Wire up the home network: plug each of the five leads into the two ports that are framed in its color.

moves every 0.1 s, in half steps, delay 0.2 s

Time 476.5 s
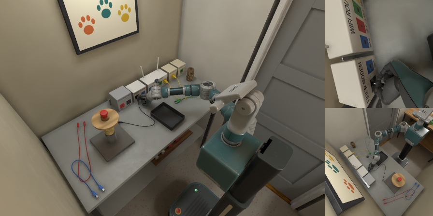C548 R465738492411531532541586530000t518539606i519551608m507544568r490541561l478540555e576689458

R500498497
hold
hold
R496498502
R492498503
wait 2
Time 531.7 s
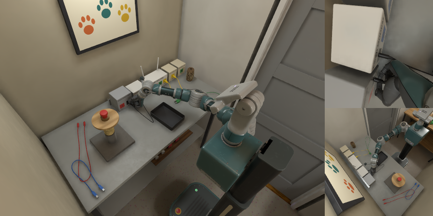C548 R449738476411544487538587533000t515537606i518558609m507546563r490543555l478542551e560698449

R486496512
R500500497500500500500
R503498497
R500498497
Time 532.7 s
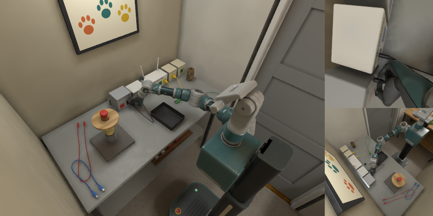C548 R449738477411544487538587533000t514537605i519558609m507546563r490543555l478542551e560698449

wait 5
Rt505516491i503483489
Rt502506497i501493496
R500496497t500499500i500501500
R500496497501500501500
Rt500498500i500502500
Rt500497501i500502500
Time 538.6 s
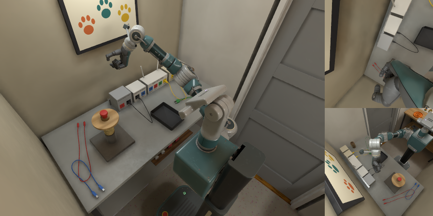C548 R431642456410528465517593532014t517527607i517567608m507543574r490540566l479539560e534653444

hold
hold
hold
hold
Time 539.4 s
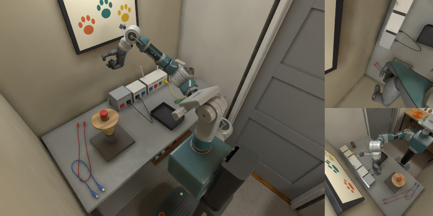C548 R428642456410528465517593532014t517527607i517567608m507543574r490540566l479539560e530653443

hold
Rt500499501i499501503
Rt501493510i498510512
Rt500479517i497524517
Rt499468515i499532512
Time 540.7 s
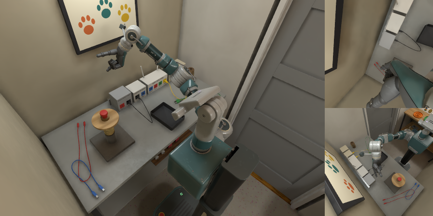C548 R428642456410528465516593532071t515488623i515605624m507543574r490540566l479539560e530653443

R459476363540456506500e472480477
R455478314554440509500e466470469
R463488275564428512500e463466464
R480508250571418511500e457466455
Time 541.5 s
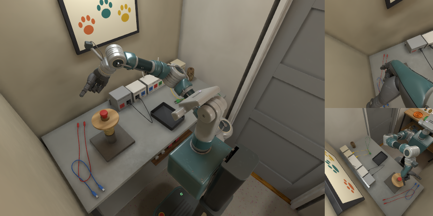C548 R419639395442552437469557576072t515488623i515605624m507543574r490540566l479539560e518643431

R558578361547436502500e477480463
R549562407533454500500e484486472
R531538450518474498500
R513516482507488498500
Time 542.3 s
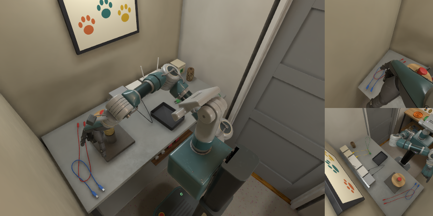C548 R435664342487586451415515550072t515488623i515605624m507543574r490540566l479539560e510636419

hold
hold
R503498500
hold
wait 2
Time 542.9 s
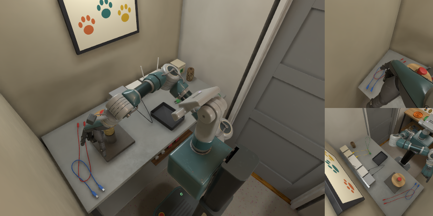C548 R435663342487586451415515550072t515488623i515605624m507543574r490540566l479539560e510636419

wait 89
R498532493501492501500t500511502i500496502e506498505
R494564489502482504500t500516502i500490502e502510510
R491580486503474506500t500516501i500489501
R489582488503470506500t500512500i500490500
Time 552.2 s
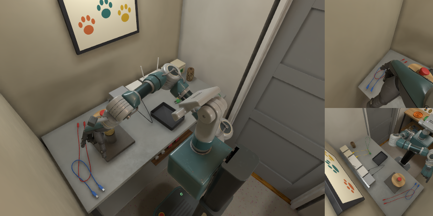C548 R435668342488586451413514546065t515493624i515603625m507543574r490540566l479539560e511636419

R489582488503468506500t500510500
R491580486502468507500t500513500i500492499
R491580486502468507500t500514500i500489500
R492582488503468506500i500488500
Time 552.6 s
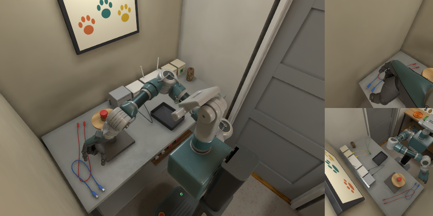C548 R433683340495587451405510529044t515508625i515590626m507543574r490540566l479539560e508645423

R491582489503470506500t500508500i500488500
R489580488502470507500t500507500i500488500
R490580491502468507500t500502500i500490500e487574499
R490580493503468506500t500503500i500495500e492576500
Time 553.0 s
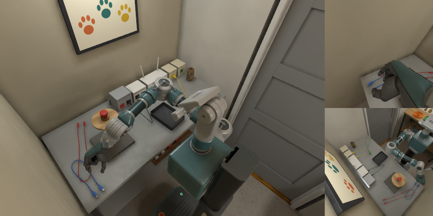C548 R431703337503588453400505503022t515523625i515575626m507543574r490540566l479539560e505659425

R489582498503470506500t500504499i500496499e494568497
R490580502502470507500t502516496i502485496m500500498r500500498l500500498
R492576503502478504500t500504499i500495499m499500500r499500500l501500500
R494568503502486504500t501511497i501488497m500500498r500500498l500500498e500560492
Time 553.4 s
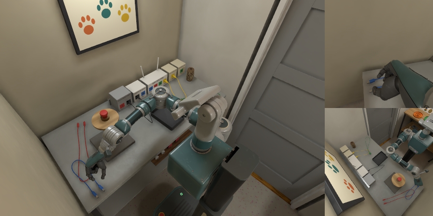C548 R429721336510589456402502480013t515528624i515567625m507543574r490540566l479539560e503673424

R499560501t499492502i499508502m500500501r500500501l500500501e503556494
R500550500r500500501e507548498
R500528500e503534494
Re501512499
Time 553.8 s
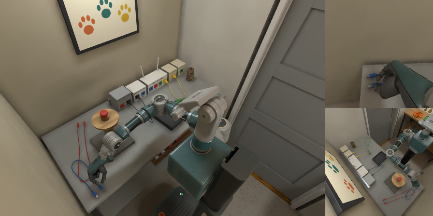C548 R428735337513590458404500471004t515533623i516561624m507543574r490540565l478539559e503686423

R501500499
hold
hold
R500502497
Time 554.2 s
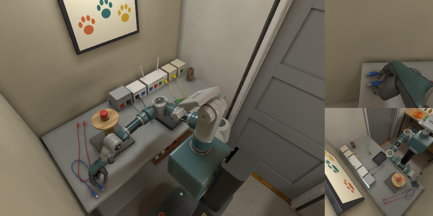C548 R428738337512590458404499471013t515527624i516566625m507544574r490540566l478539560e503690423

R498508496
R497510494
R497510494
R497510494
R497510494
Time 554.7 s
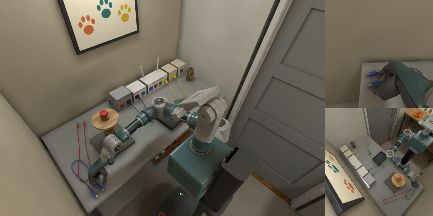C548 R427739337512590458404500471013t515527624i516566625m507544574r490540566l478539560e503690422

R498510496
R500510497
R503510497e503516497
R504510496e504522496
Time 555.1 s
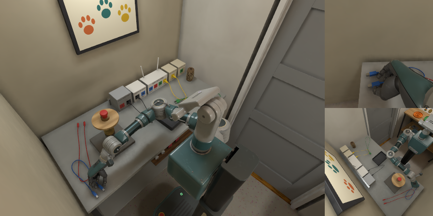C548 R426742336512590458404500471013t515527624i516566625m507544574r490540566l478539560e502692421

R504510496
R503508497
R503508497e503518497
R501506499e504522496
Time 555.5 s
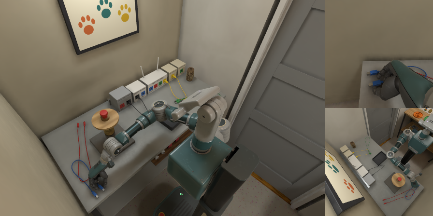C548 R427744335512590458404500471013t515527624i516566625m507544574r490540566l478539560e503695420

R503504500
R501500499
Rt499499500
hold
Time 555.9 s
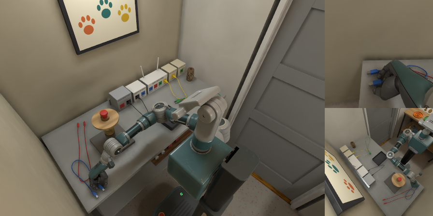C548 R427745335513590458404500471013t515528624i516566625m507544574r490540566l478539560e504698420

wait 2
Rt499499500
Rt500504500i500497500
Ri500496500
Rt500505500i500496500
Rt500504500i500496500
Rt499504500i500496500
Rt499504500i500495500
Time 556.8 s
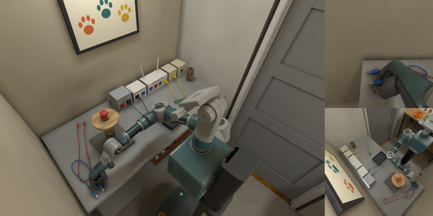C548 R427745335512590458404500471007t516531624i516563625m507544574r490540566l478539560e504698420

Rt499502500i500499500
Rt500507498i501493498m500500499r500500499l501500499
Rt501516494i503485494m500500497r500500497l501500497
Rt502521492i504480492
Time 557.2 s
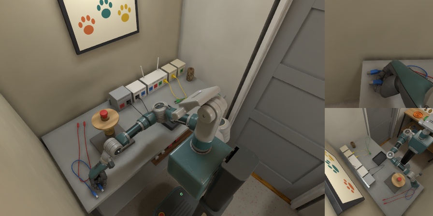C548 R427744335512590458404500471004t515533625i515560626m507544574r490540566l478539560e504698420

Rt501513495i502487495m500500497r500500497l501500497
Rt500508497i500492497m500500497r500500497l501500497
Rm500500497
Rm500500497r500500497l500500498
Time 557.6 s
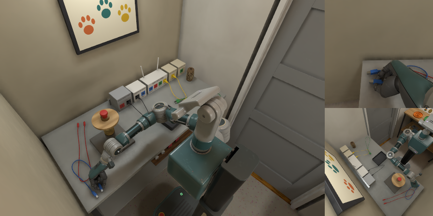C548 R427745335512590458404500471001t516536624i517558625m507544571r490540562l479539556e504698420

Rm500500497r500501497l500500498
R504490501t501512496i502488496m500500497l500501498
R507466504500502497500t502516494i503484494m500500497r500501498
R516446512500510494500m500500497r500501498l500501499
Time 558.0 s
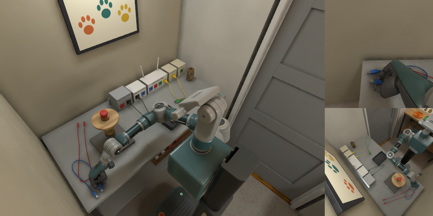C548 R427745335512590458404500471001t516535624i516558625m507544567r490540559l479539553e504698420

R531442525498520490500t502517494i503484494l500501499
R543448536496528486500t501517494m500501498r499501499l500501499
R549462541495532485500i502483493r499501499l500501499
R550476543493532483500t502520492i503480491l500501499
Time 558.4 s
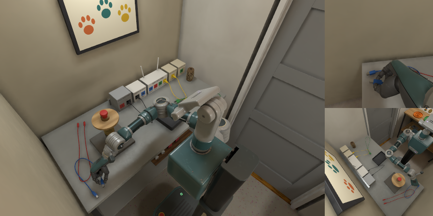C548 R431734339513589455402504481000t516536623i517558625m507544564r490541557l479541552e505692424

R550486543493532483500t502524490i504476489r500502499
R550492543492532482500t503528487i505473486
R550496543491532483500t503524490i501476488
R549498547489532485500t503518493i502482492m500500499
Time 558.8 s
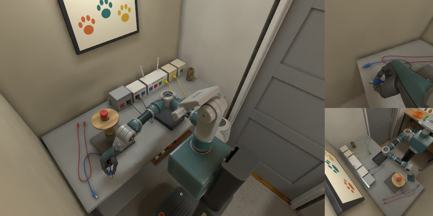C548 R442729348511585448401516505000t516536623i519558625m507545563r490543556l478542551e514688434

R546498550491532486500t502516494i503484494
R544498556489532485500
R543498560489532485500
R542496567489532485500e571490535
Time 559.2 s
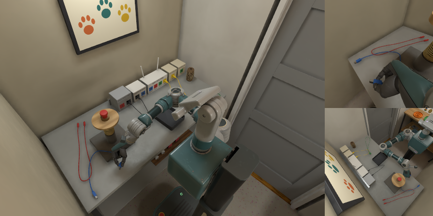C548 R452728359506579440407527526001t517536624i516558625m507545562r490543556l478542551e526689442

R539496570489532485500
R538496575486530485500
R537496579486530485500
R535496583486532485500
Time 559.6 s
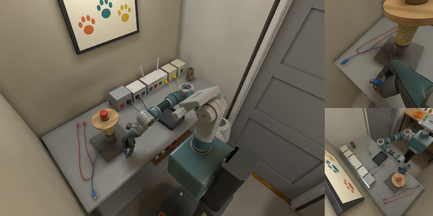C548 R461727373498573432420540545001t517536623i516558625m507545562r490543556l478542551e541688449

R534496587485532487500
R533496592485530487500
R530494595485530489500
R529494596485532489500
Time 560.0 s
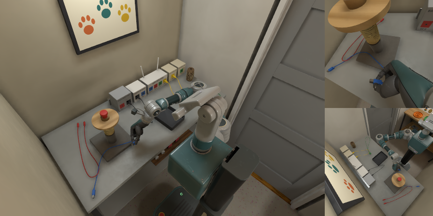C548 R468726392489566426436553556001t517536623i516558625m507545562r490543556l478542551e559688454

R529494599482532490500
R528494601482530490500
R526494602483528492500e555490493
R526496602483528492500e549486493
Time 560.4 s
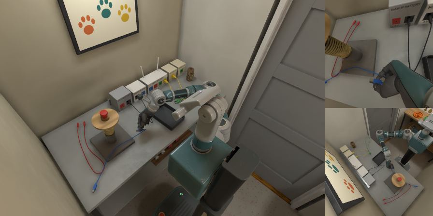C548 R474725413476558422455564562001t517536623i516558625m507545562r490543556l478542551e576686454

R526496602483530492500
R525496601480532493500
R525496598478532494500
R525496598480530495500
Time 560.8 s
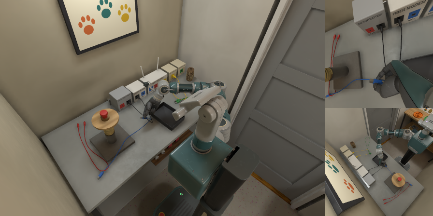C548 R480723436461549422472575560001t517536623i516558625m507545562r490543556l478542551e587684452

R525498595481530497500
R526498591481530497500
R526500588479530497500
R524500584477530498500
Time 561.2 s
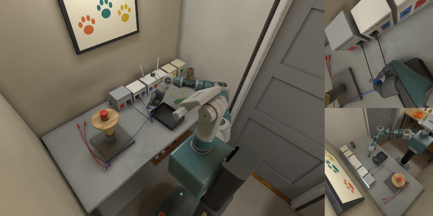C548 R484723455447540425486583554000t517536623i516558625m507545562r490543556l478542551e592684451

R524502578479530500500
R524502575479532500500
R522506571479530500500
R522508565477530501500t500515495
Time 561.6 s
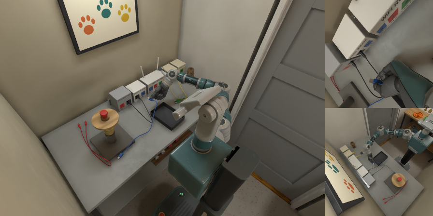C548 R490723476430528435499592539000t517536623i516558625m507545562r490543556l478542551e593685451

R521510560477530501500
R521512557479530502500i502482493e493504502
R520516556479530505500i502483493
R517522556478528507500t500516494
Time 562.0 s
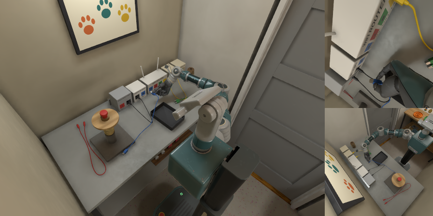C548 R494725491416517448506597523001t517536624i516558625m507545562r490543556l478542551e592687451

R513534555479526508500m500500501
R508540548483524507500
R502546534490516505500t500517494
R497538519494508503500t500516494
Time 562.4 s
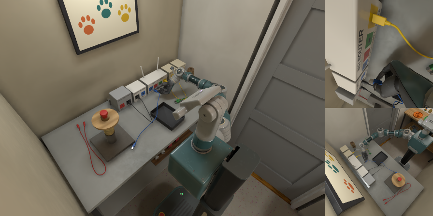C548 R497730504407506465504600506001t517535624i516558625m507545562r490543556l478542551e589690451

R497522506
R500504500
hold
hold
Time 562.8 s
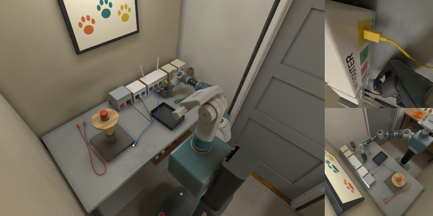C548 R497737508405503469502600502001t517535624i516558625m507545563r490543556l478542551e585694451

hold
hold
R498496496
hold
R498496496
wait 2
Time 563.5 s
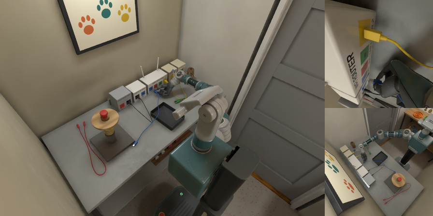C548 R497737508405503470502600502001t517535624i516558625m507545563r490543556l478542551e584694451

R519484509
R538472524
R554466538
R556470545
R544480537
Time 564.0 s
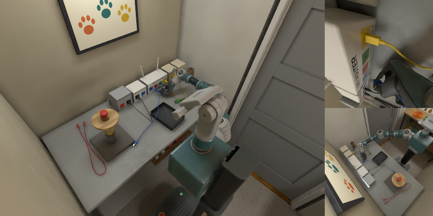C548 R501734511405503470502600502001t517535624i516558625m507545563r490543556l478542551e585693451

R528490525t500518493i504482492
R522494520t499517494i503483493
R521494519t500516494
R507498504500500497500
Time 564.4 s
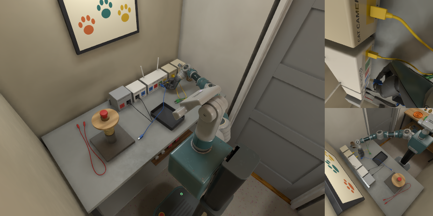C548 R510730520405503470502600502001t517535624i516558625m507545563r490543556l478542551e578690453

R488500481498500496500t502518493
R481500467498500496500t502523491i504479491
R478500461498500496500t502525489i504477489
R468506461495500493500t501518494i503483494m500500499
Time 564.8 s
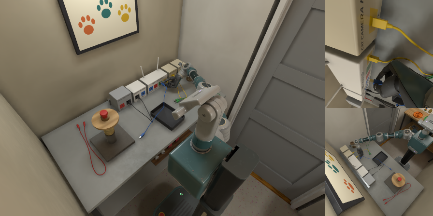C548 R511730522405504469504600501001t516535624i516557625m507545563r490543556l478542551e572689454

R457514455492498488500
R452522454491498486500i502483493
R457526461492498490500
R469524472
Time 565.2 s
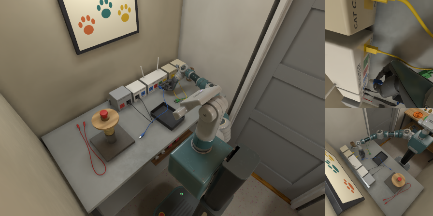C548 R505732514405508469509600498000t516536624i516558625m507545562r490543556l478542551e581690453

R485510484
hold
R503496497501500499500
R501498496
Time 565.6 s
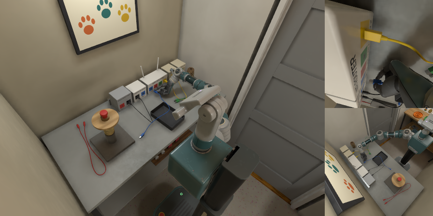C548 R498737509406511467514599495001t516536624i518558625m507545562r490543556l478542551e579692452

R500498497500500500500
R500498497
hold
hold
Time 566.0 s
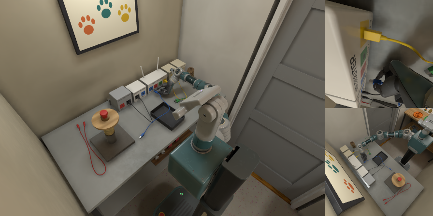C548 R498736509406512468514599495001t516536624i518558625m507545562r490543556l478542551e580692452

R511492485501500501500
R519486479504500504500
R512486487509502511500
R496492499509504517500
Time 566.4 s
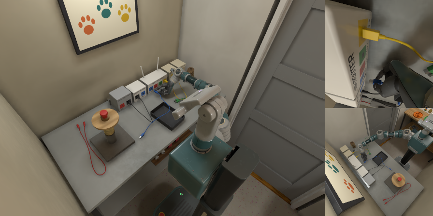C548 R499736507406511467513599495001t516536624i518558625m507545562r490543556l478542551e581692452

R492490500509502514500
R497488494506500508500
R498504496503500506500
R497524500
